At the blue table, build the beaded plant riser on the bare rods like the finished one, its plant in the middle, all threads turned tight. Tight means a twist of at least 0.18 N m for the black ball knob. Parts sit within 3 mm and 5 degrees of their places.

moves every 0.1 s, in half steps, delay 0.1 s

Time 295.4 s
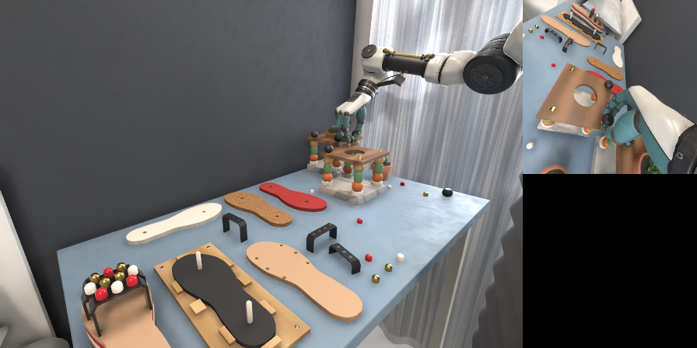C520 R569549462499600498408498460018t515529624i524561626m506563625r490542556l478542551e626499404

hold
hold
hold
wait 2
R503498498502538499500
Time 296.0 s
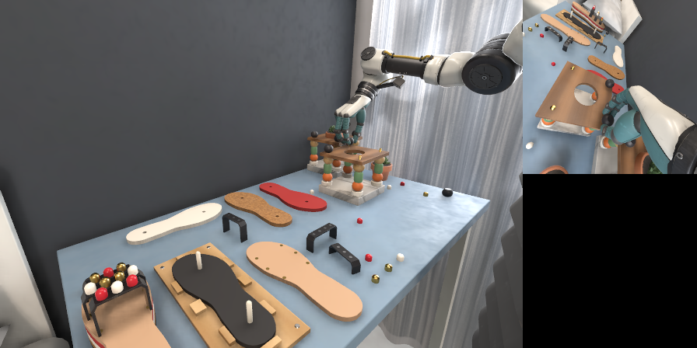C520 R569550462499600498408498460018t515529624i524561626m506563625r490542556l478542551e625499404

R503498498502574499500
R502496496500590500500
R500496497501594502500t502512497i498491497m499492497r500501499
R500496497501594502500
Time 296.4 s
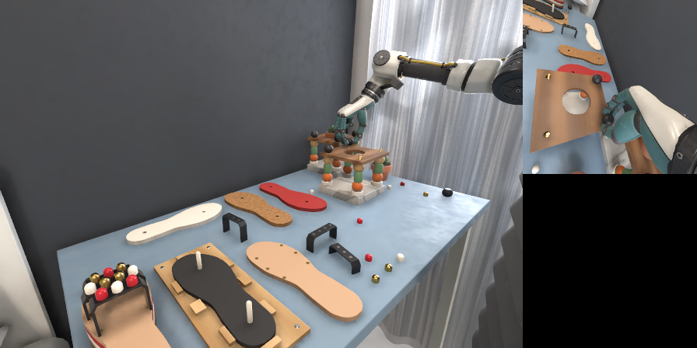C520 R569551462499600499400499508018t514529624i524561626m506564625r490542556l478542551e639504399

R500496497501592502500
R502496499500592500500
R502496499500594500500
R502496499502602499500
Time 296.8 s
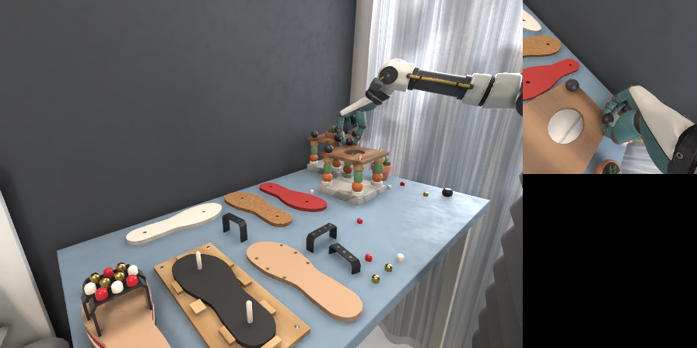C520 R569550462498600500426499567018t515529624i524561626m506564625r490543555l478542551e644512390

R502496499500608497500
R502496499500614497500
R502496499500616497500
R503496498502614499500
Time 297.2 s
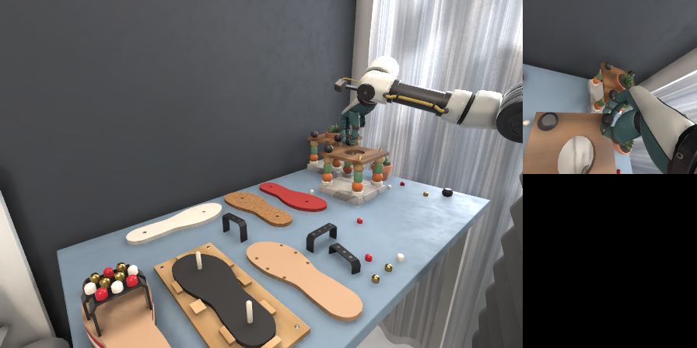C520 R569551462498600500483499599018t516529624i524561626m506563625r490543555l478542551e628521380

R503496498502614499500t500513497m500494498
R503496498500614497500
R503496498500610497500
R502496496500604497500
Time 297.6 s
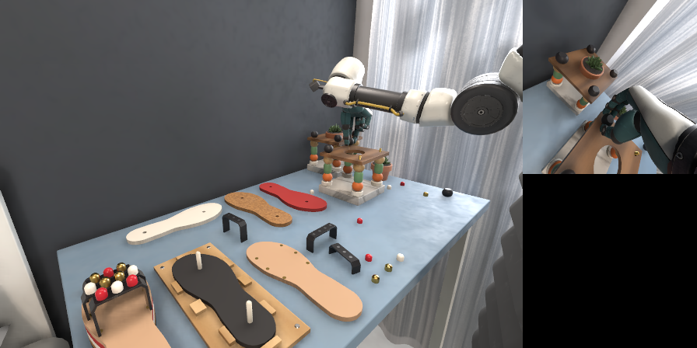C520 R569551463500600502567499574018t516528625i524561626m506562625r490543555l478542551e605516380

R504496495500590500500
R504494495500554500500
hold
hold
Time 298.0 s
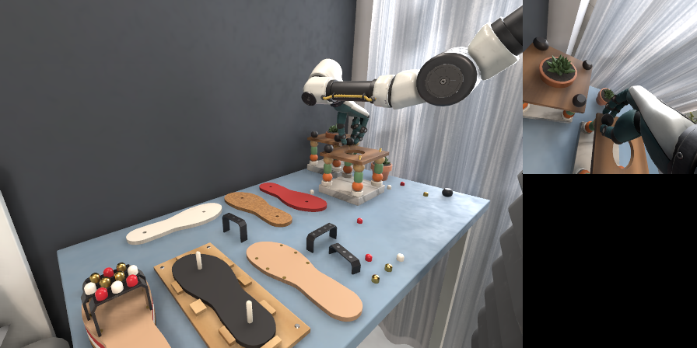C520 R569551463501600501595499532018t515528625i524560626m506562625r490543555l478542551e591504387

R504496495500496500500t501513497i499493498m500496498
R502496496500488500500t500506499i499497499m500498499
R502496496500456500500t500499500i500501500m500501500
R502496496500422500500t499497500i500503500m500503500
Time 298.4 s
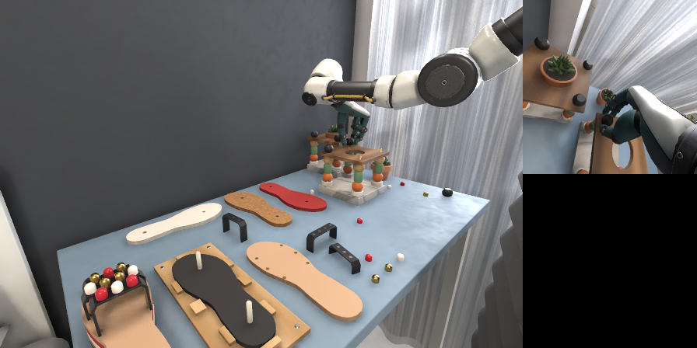C520 R569550463501600501593499537019t516528625i524561626m506563625r490543555l478542551e591504386

R502496496500400500500t499495500i500504500m500504500
R500496497498388501500t499496499i499507499m500505500r500499502l500499501
R502496499498382501500t500498499i499507499r500498506l501498505
R502496499500378500500t500501500i499504500m501502500r500499505l500498504
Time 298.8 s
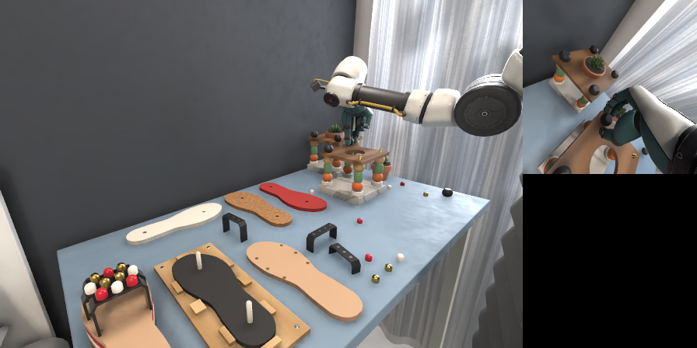C520 R570550462500600500546500589029t515523624i524567625m506567625r490542557l478542551e606517380

R499496498501378502500t500502500i500501500r500499507l501498506
R498496497500376503500i500499500
R498494497498382501500r500499504l501499504
R500494497500388500500
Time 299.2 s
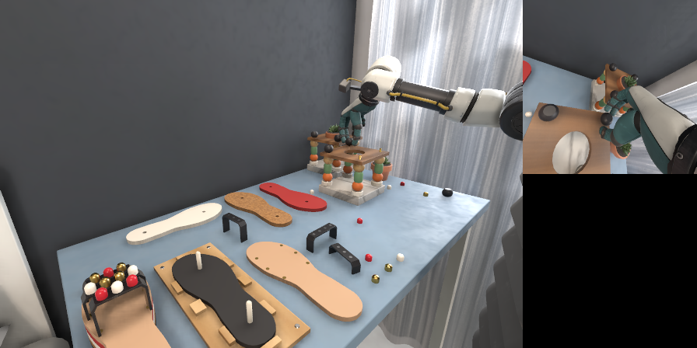C520 R570551462500600500472500596030t515524624i524569625m506568625r490541564l479539557e630520382

R499494498500394503500l500500501
R499494498500402503500r500500501
R499494498500408503500
R499494498498410501500
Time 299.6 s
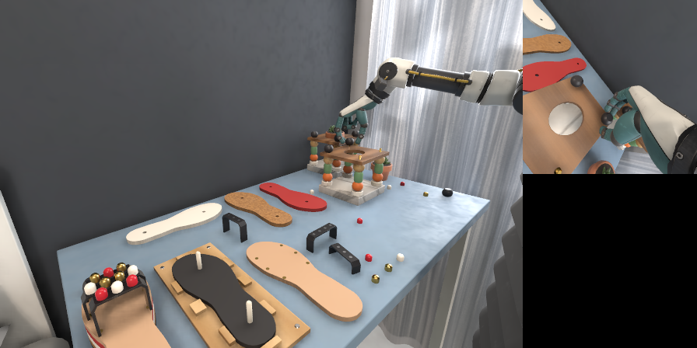C520 R570550462501600501414500551029t515524624i524569625m507568625r490540566l479539559e644511392

R499494498498410501500
R499494498498410501500
R499494498498418501500
R499494498501424502500
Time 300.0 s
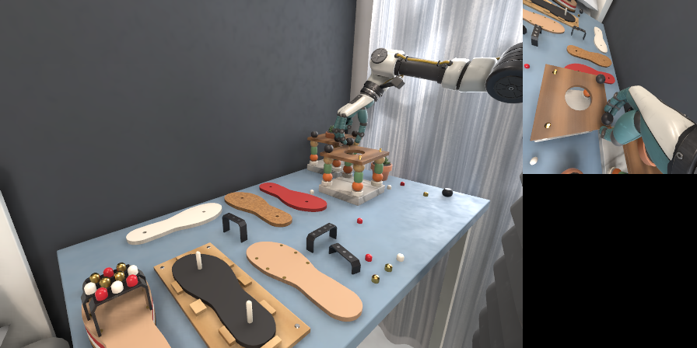C520 R570550462501600500402501482029t515524624i524569625m507568625r490540566l479539559e636504400

R500496497501428502500
R499494496500440500500
R498492494500466500500
R501494494
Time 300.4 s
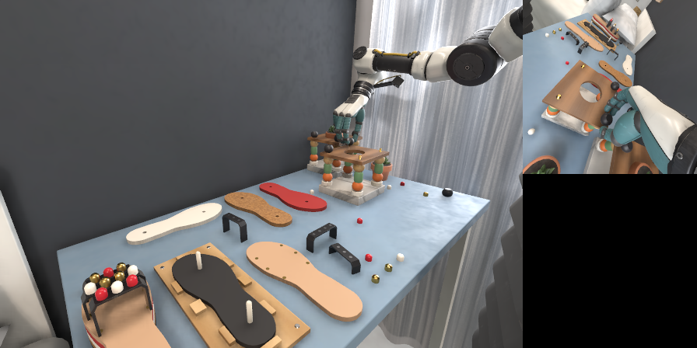C520 R569550463499600500417499443029t515524624i524569625m507568625r490540566l479539559e618495406

hold
hold
hold
hold
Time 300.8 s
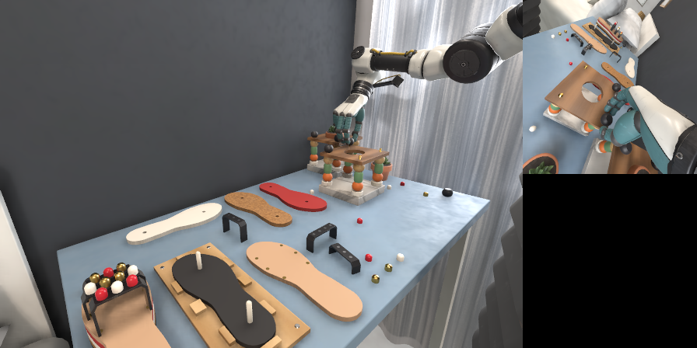C520 R569550462499600500421500439029t515524624i524569625m507568625r490540566l479539559e616493407

R499496496500502500500t500505500i500496500m500495500
R499496496500510500500
R502496496502534499500i500496500
R503496498502558499500t500503499i500499500m500499499
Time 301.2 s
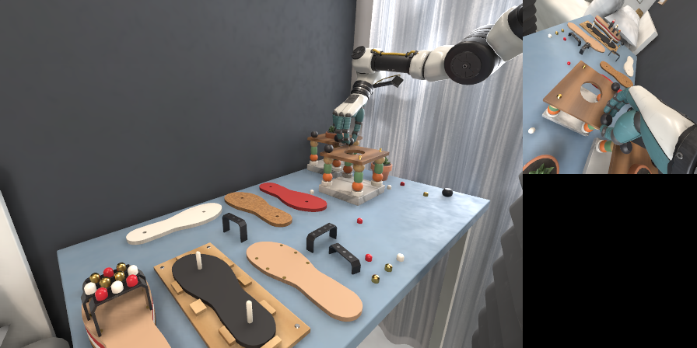C520 R569550463500600500417500444023t515527624i524566625m507565625r490540566l479539559e616494406

R504496495500570500500t501516495i499494498m499493497r500500498l500501498
R502496496500578500500t503528489i498488496m499487494r500500497l501500497
R500498497501588502500t504530487i498485495m499484493l501501497
R500496497501590502500t504529488i498484495m500484493r500500497l501501497
